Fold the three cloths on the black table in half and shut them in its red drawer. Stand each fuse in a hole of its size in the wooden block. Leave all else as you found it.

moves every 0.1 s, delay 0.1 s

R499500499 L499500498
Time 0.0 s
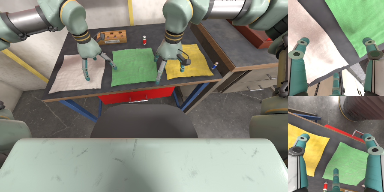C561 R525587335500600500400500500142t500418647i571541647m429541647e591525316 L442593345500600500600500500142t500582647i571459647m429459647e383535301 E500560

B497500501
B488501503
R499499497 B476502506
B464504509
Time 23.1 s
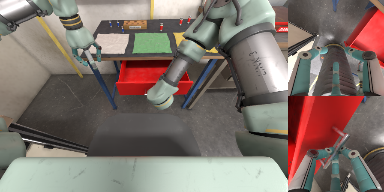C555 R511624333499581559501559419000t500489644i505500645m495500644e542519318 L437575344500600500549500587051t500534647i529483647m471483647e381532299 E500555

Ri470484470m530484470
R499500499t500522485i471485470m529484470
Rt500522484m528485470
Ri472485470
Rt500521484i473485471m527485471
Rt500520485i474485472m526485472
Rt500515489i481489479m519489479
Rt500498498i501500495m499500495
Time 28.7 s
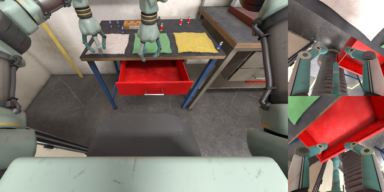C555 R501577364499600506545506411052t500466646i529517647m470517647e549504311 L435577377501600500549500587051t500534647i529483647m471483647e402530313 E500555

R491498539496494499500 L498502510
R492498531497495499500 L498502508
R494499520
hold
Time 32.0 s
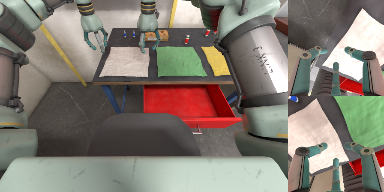C556 R504574379500600500550500413052t500466646i529517647m470517647e541512315 L441575382500600500550500586051t500534647i529483647m471483647e411526315 E500555

hold
hold
hold
hold
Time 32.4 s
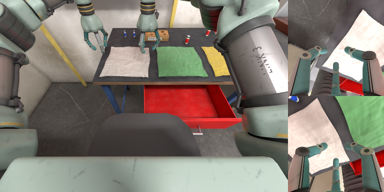C556 R503574377500600499550499414052t500466646i529517647m470517647e541513314 L440576380500600500550500587051t500534647i529483647m471483647e411527313 E500555

L499502497
hold
hold
R502505495 L500504497
R503509495 L501508497
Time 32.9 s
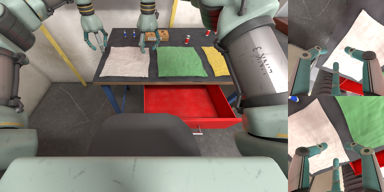C556 R503575377500600499550499414052t500466646i529517647m470517647e541513314 L440576380500600500550500587051t500534647i529483647m471483647e411527313 E500555

R504516496e499526509 L503513497
R505521497 L503518497
R506525498 L504522497
R507527498501501500500 L504525498
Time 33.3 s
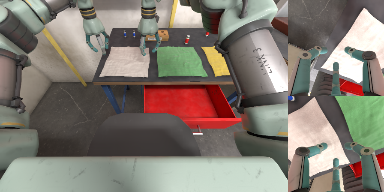C556 R504579377500600499550499414052t500466646i529517647m470517647e543515315 L441580380500600500550500587051t500534647i529483647m471483647e411529313 E500555

R506527497 L504525498
R506525497 L504523498
R505522497 L504519497
R503517497 L503515497
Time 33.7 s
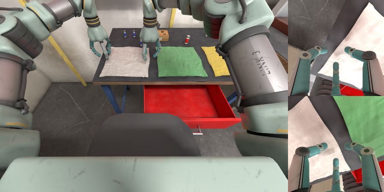C556 R506587378500600500550500413052t500466646i529517647m470517647e546519317 L443587380500600500550500587051t500534647i529483647m471483647e410534314 E500555

R502511497
hold
hold
hold
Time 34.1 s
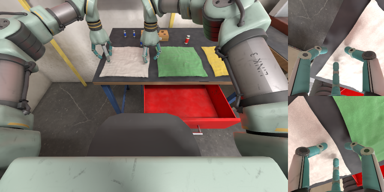C556 R507590378500600500550500413052t500466646i529517647m470517647e547521318 L443590380500600500550500587051t500534647i529483647m471483647e410536314 E500555

hold
L499502497
R500503496 L499503497
R500504496 L499505497
R500505496 L500505497
R500505496 L500506498
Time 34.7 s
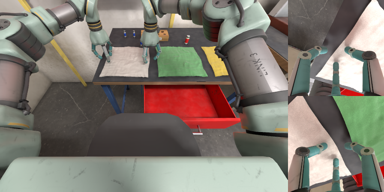C556 R507591378500600500550500413052t500466646i529517647m470517647e548521318 L443591380500600500550500587051t500534647i529483647m471483647e410536314 E500555

R501505496 L500505498
R501506496 L500506497
R501506496 L499505497
R500506496 L499505497
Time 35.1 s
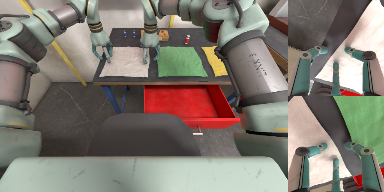C556 R507592378500600500550500413052t500466646i529517647m470517647e548522318 L443592380500600500550500587051t500534647i529483647m471483647e410537315 E500555

R500505496 L499505497
R500504496 L499505497
hold
hold
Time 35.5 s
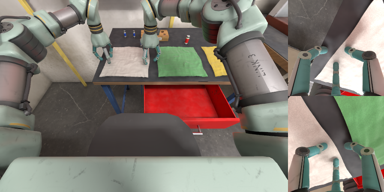C556 R507593378500600500550500413052t500466646i529517647m471517646e548522318 L443593380500600500550500587051t500534647i529483647m471483646e410538315 E500555

hold
R500503496
R500504496
L500504497
hold
Lm499499501
R501504497i500501500 L499505497
hold
Rm499500501
Lt500499500m498499501
hold
Rt500500501m499501501
hold
Rt500504500i497498500m503499501 Lt500495500i497502500m503502501
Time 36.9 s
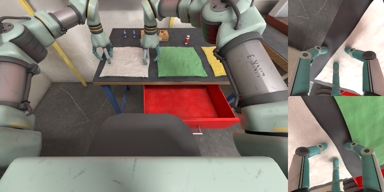C556 R507594378500600500550500413052t500466647i529517646m471517646e548523319 L443594381501600500550500587051t500534647i529483647m471483646e410538315 E500555

R500504496t500505500i496497500m504498500 L500505497i496502500m504502500
R499504496t500506500 L501504497t500494500
Rt500506500i496498500m504497500 L501505498t500494500i496502500m505503500
R499505497t500506499i496498500m504497500 L501505498t500494500i496503500
R498505497t500507499i496498500 L501505497t500493499i496503500m500502500
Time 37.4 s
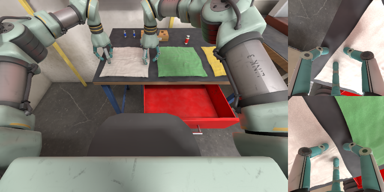C556 R506593379500600500550500413045t500470647i525514646m472517647e547523319 L444593381501600500550500587045t500530647i525485647m473483647e410538315 E500555

R498504497t500506499i496498500m500499500 L501505497t500493499i496503500
Rt500505500i496498500 L501504498500500501500t500493499i496502500
R498504497t500505500i496498500 L501504498t500499499i496502500m499502500
Rt500505500i496497500 L501505497i496502500
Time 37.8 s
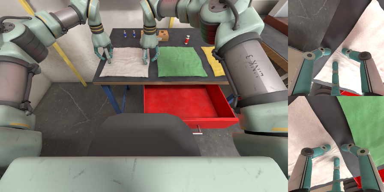C556 R506594379500600500550500413037t500476647i521512647m474518646e547523319 L444593381501600500550499587037t500525647i521488647m474482647e410538315 E500555

R498504496t500506500i496497500 L501505497i496502500
Rt500501499i496497500 L502504497i496502500
R498505495t500500499i496498500 L502504497i496502500
R497504495i495498500 L503504497i495503500
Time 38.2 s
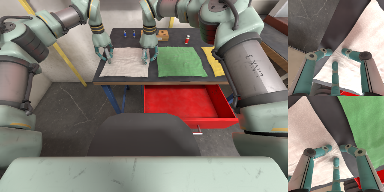C556 R505593379500600501550501413032t500479647i516509647m473517647e546523319 L445594381500600500550500587034t500525646i517490647m475482646e411538315 E500555

R497504495i495498500
R497504496i495497500 L503504497i494503499
R497504496i495497500 L503505497t500501501i493504499
R496505496 L503504497i493504499
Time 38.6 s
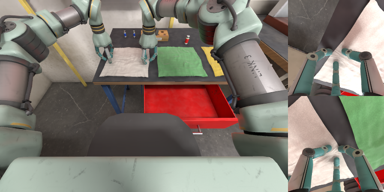C556 R505594379500600500550500413028t500478646i513507647m475517646e546523319 L445593381499600500550500587034t500525646i516491648m473484647e411538316 E500555

Ri494496499 L503504497
R496505495i493496498 Li494504499
R497505495i492495498 Li494504499
Li494503499
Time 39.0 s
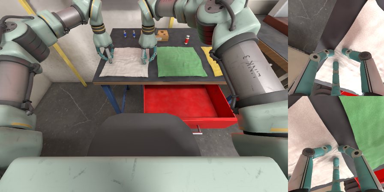C556 R504593379501600500550500413028t500478646i511507648m473516647e545524319 L446593381499600500550500587030t500526647i511494647m474484646e411538316 E500555

Ri494497499 L501505497i494503499
Ri495497500 Li494503499
R499503496i495497500 Lt500501500i495503500
Ri495497499 Li496503500
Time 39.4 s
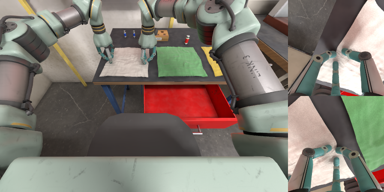C556 R504594379500600500550500413023t500478646i505503647m475516646e545524319 L446594381500600500550500587025t500525647i505497647m474484646e411538316 E500555

Rt500510496i486491490m513491495 Lt500494498i494504496m506505498
Rt500522489i474485476m528483485 Lt500482493i481511484m520513491
Rt500529483i469482466m536478476 Lt500472486i471517470m533520480
Ri476484473m526485481 Lt500473485i473515471m531519478
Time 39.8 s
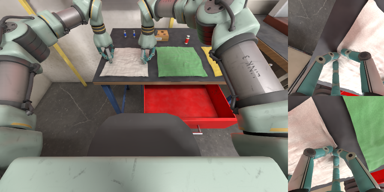C556 R504594378500600500550500413011t500485644i494498641m484509642e545524319 L446594381500600500550500587016t500520645i497502643m480488644e412538316 E500555

Rt500515491i491494492m517489488 Lt500480488i480511480m525514482
Rt500511495i502501508 Lt500486492i494503498m517512488
Rt500511495m512486491 Li502499508m517513488
Rt500515492i502501505m515484488 Lt500486491m519514487
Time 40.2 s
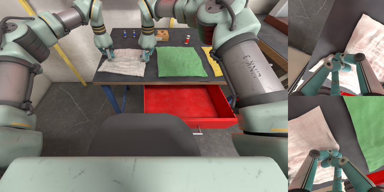C556 R504594378500600500550500413011t500498638i473484621m499508637e545523318 L446594380500600500550500587015t500506639i472516619m494493638e411538315 E500555

Rt500519490i498499498m518482486 Lt500482490i501500502m521515485
Rt500520489i497498496m518481484 Lt500481489i498501498m522516485
Rt500521488m517480484 Lt500480488i498501496m522516483
Ri500500499m509482489 Lt500479486i499501497m523518481
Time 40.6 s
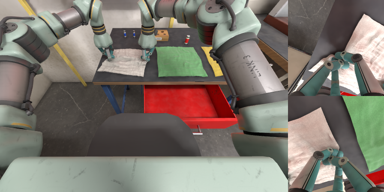C556 R504594378500600500550500413014t500502641i474485624m510507634e545523318 L446594380500600500550500587013t500505642i474515625m494493640e411538315 E500555

Rt500513491i501501501m499491501 Li500500499m524519480
Ri502501502 Lt500477484i501499502m526520479
Rt500513490m499491499 Lt500477484
Rm500490497 Lm525521478
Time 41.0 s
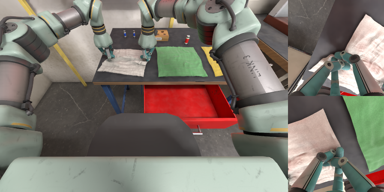C556 R504594378500600500550500413022t500508639i472484622m518499628e545523318 L446594380500600500550500587013t500503643i473515623m496491641e411538315 E500555

Rt500514489 Lt500478484m523523477
Lt500479485i500501499m515523481
Lt500486490m502511498
Li500499501m499509501
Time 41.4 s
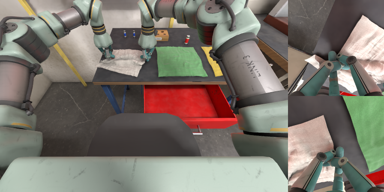C556 R504594378500600500550500413022t500508640i472484622m518500629e545524318 L446594380500600500550500587022t500493638i473516623m518501626e411538315 E500555

Ri502501503 Li501499502m500509499
Rt500514488 Lt500487489m501510496
Lt500486489
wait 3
Rt500487507i531518524m471507518
hold
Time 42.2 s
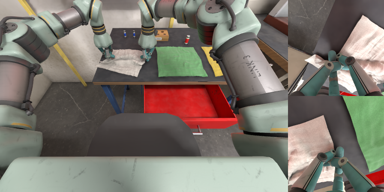C556 R504594378500600500550500413023t500508639i472485623m518500629e545523318 L446594380500600500550500587023t500492639i473516623m519501629e411538315 E500555

Rt500514489i501500501m500490497
Rt500525481i487493486m512482483
Rt500526480i485491484m517480479
Rt500520484i493496492m508484487
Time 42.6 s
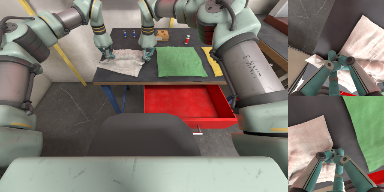C556 R504594378500600500550500413018t500507641i475486625m516502631e545523318 L446594380500600500550500587023t500492639i473516623m519501629e411538315 E500555

Rt500514489i501500502m500490498
Rt500512490i504502507m498491500
Rt500486508i533518527m470507519
hold
hold
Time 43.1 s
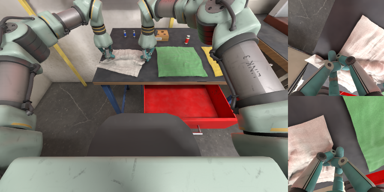C556 R504594378500600500550500413011t500502643i478487628m513502634e545524318 L446594380500600500550500587023t500492639i472516622m519500629e411538315 E500555

Rt500515490i498499499m502489496
Rt500528479i483489482m522479476
Rt500529478i483488481m526479473
Rt500526480i489492487m521479476
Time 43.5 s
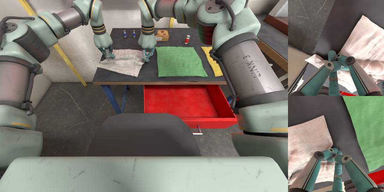C556 R504594378500600500550500413008t500500645i477488628m505509640e545523318 L446594381500600500550500587023t500492639i472516622m519501629e411538315 E500555

Rt500519484i499498499m506485490 Lt500488490
Rt500513489i506502509m497491502
Ri506502508
Rt500485509i533518527m469507520
Ri533518526
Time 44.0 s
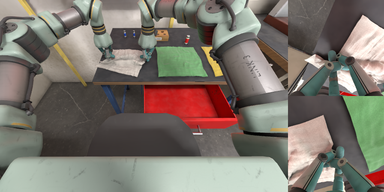C556 R504594378500600500550500413027t500510638i470484621m520499628e545523318 L446594380500600500550500587023t500492639i472516622m519501629e411538315 E500555

hold
Rt500512492i500501502m498491499
Rt500525481i486491485m518481480
Rt500528478i482489481m525479474
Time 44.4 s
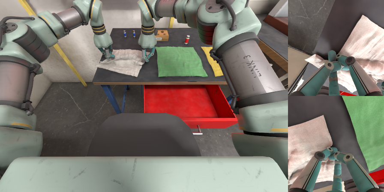C556 R504594378500600500550500413002t500496647i487493636m498507643e545523318 L446594380500600500550500587023t500492639i472516622m519501629e411538315 E500555

Ri487492484m520480476
Rt500518485i497498497m506485490
Ri505501507m498491500
Rt500511491i506503509m497492502 Lt500487489
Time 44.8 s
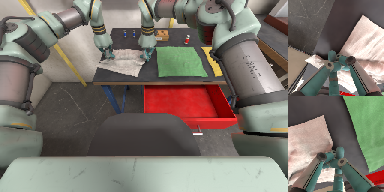C556 R504594378500600500550500413027t500510638i470483618m520499625e545524318 L446594380500600500550500587023t500492639i472516622m519501629e411538315 E500555

Rt500485508i533518527m469507520
Rt500486508i533518526
Lt500488490
Rt500511493i502503503m496492500
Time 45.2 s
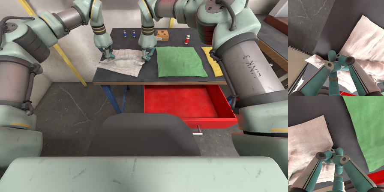C556 R504594378500600500550500413005t500499645i483489632m509505637e545523318 L446594380500600500550500587024t500491639i472516622m519501629e411538315 E500555

Rt500524484i487492489m517482483
Rt500528479i482489481m526479473
Ri486490483m523479475
Ri495495493m518478478
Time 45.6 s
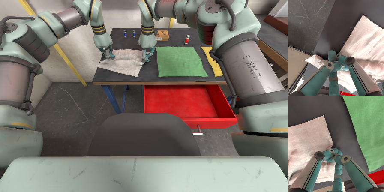C556 R504594378500600500550500413008t500501645i477488628m505509640e545524318 L446594380500600500550500587024t500491639i472516622m519501629e411538315 E500555

Rt500516486i504499504m500489497
Rt500511490i506502509m497491502
Rt500485509i532518528m469508521
Ri533518527m469507520
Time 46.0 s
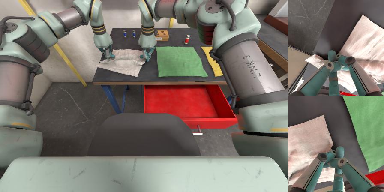C556 R504594378500600500550500413026t500510638i471484620m520499627e545524318 L446594380500600500550500587024t500492639i472516622m519501629e411538315 E500555

Ri531518524
Rt500512493i501502502m497491499 Li502499503
Rt500525482i486492486m518482481
Rt500529478i482488481m526479473
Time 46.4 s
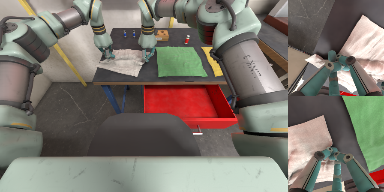C556 R504594378500600500550500413002t500497647i486493635m499507643e545523318 L446594381500600500550500587024t500492639i472516622m519501629e411538316 E500555

Rt500526479i487491484m522479475
Rt500522482i496497495m513479482
R501499496t500511490i506502506m502493496 L500499497t500491492i506497506m499505499
R500497496t500495499i524513520m487502509 L499497497t500506500i523487517m486496509
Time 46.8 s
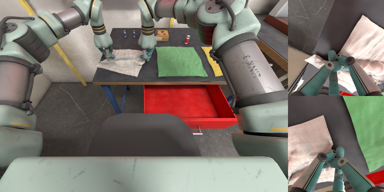C556 R504594378500600500550500413027t500510638i470484618m520499625e545524318 L446594380500600500550500587024t500491639i472516622m519501629e411538315 E500555

R500496496t500473508i544525527m468514519 L499495497t500527507i543475523m468486516
R500495495t500463509i548527526m461518520 L499494497t500535508i546473523m460486517
R501495495t500476505m464510514 L499494497t500522505m465490513
R501495495t500485502i530517511 L500495497t500523505i516491509m493504503
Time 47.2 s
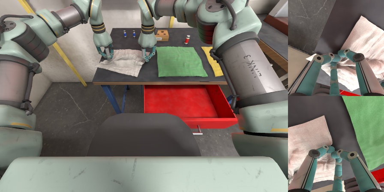C556 R504593378500600500550500413010t500481646i504502641m491513644e545523318 L446593380500600500550500587011t500520646i505497641m489488644e412537315 E500555

R501496496m490500502 L500496497t500539504i480511492m520516490
R500496496 L500496497t500522503i464521477m536523476
R500496496t500498499 L499496497t500521500i506496502m493497502
R500496496m499500500 L499496497t500477495i521485505m482486505
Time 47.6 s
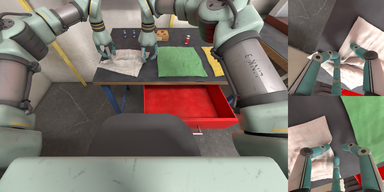C556 R504591378500600500550500413039t500472647i524514647m476514647e545522318 L446591380500600500550500587026t500551651i503505641m493502641e412536315 E500555

R501496495 L499496497i522484506m482486506
R501496495 L500496497t500478496i514490503m489492503
R501495495 L500495497m496497501
R501494496 L500494497
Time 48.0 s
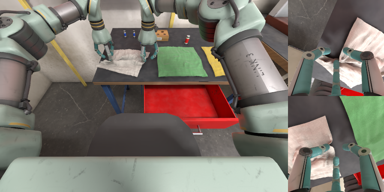C556 R504589378500600500550500413040t500472646i524514647m476514647e545521318 L446589380500600500550500587038t500529647i524488647m477488647e412535315 E500555

R501493496 L499493497
R500493496 L499493497
R500493495 L499492497
R500492495 L500491497
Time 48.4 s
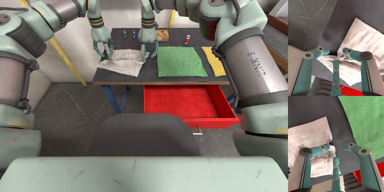C556 R504587378500600500550500413040t500472646i524514647m476514647e544520317 L446587380500600500550500587039t500528647i524486647m476487647e412534315 E500555

R501491495 L500490497
R501490495 L500489496
R501489495 L499489496
R501489495 L499490496
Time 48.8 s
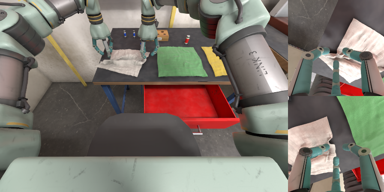C556 R504583378500600500550500413040t500472646i524514647m476514647e544519316 L446583380500600500550500587039t500528647i524486647m476487647e413531315 E500555

R500491495 L499491497
R501494495 L499493497
R501497495 L499495497
R501499495
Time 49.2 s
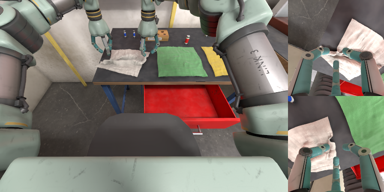C556 R504580378500600500550500413040t500472646i524514647m476514647e543517316 L446580380500600500550500587039t500528647i524486647m476487647e414529314 E500555

R501500495
hold
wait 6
R498502491t500508500i493496500m507495500 L499502494500501500500t500491500i492505500m508504500
R495502488500501500500t500511500i489494500m511494500 L499502491t500488500i489506500m512506500
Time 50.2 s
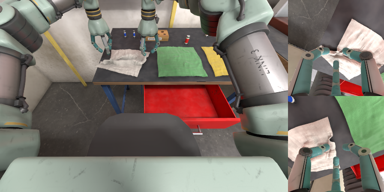C556 R504580378500600500550500413040t500472646i524514647m476514647e543517316 L446580380500600500550500587039t500528647i524486647m476487647e414529314 E500555

R490502483t500512500i489494500m511494500 L499501487500502500500t500488500i489506500
R486502480500502500500t500504499i494497498m506497498 L498501483t500492497i489506495m511506495
R482502478500503500500t500513494i483490490m517490490 L498502481500503499500t500497500i497502499m503502499
R481503476500503500500t500503499i496497498m504497498 L498503479500503499500t500493497i490506495m510506495
